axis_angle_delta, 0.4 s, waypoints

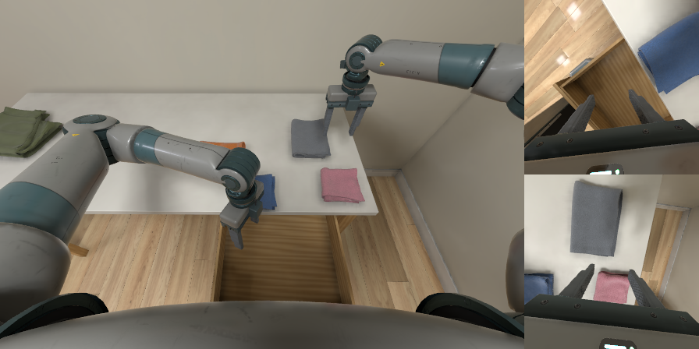R 667 -269 978, -1 -5 -100, -4 -100 5, 80. L 333 43 901, -14 -1 -99, 88 -46 -12, 80. Base. Head 0 55. Camera 128 -2 1488, 57 0 -82, 0 -100 0

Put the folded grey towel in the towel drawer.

right position: 5.5 4.7 -3.5; rotation: -0.99 0.05 -0.14 3.2
left position: 13.8 11.0 1.8; rotation: -0.20 -0.20 -0.96 27.7
base: 0.0 0.0 0.0
head: 0.0 -0.1
